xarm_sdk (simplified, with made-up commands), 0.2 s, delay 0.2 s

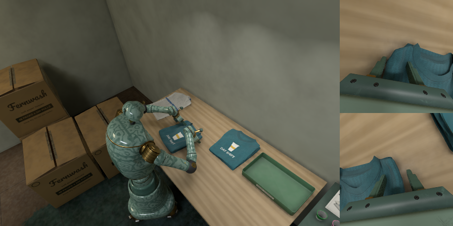R 545 -126 20, 44 9 -90, -13 -98 -16, 55. L 577 117 20, 40 -19 -90, -13 -98 15, 54. Base. Camera -138 -1075 1428, 33 67 -67, 82 -55 -14
right.set_servo_cartesian([545.1, -126.2, 20.4, -170.1, -24.5, -11.7])
right.set_gripper_position(426)
left.set_servo_cartesian([577.0, 117.4, 20.2, 170.4, -24.4, -3.3])
left.set_gripper_position(421)
base.move(0.0, 0.0, 0.0)

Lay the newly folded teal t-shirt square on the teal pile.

right.set_servo_cartesian([546.0, -120.2, 17.0, -167.4, -24.1, -12.6])
right.set_gripper_position(398)
left.set_servo_cartesian([576.6, 111.7, 15.9, 167.7, -23.9, -2.6])
left.set_gripper_position(386)
base.move(0.3, -0.1, 0.0)
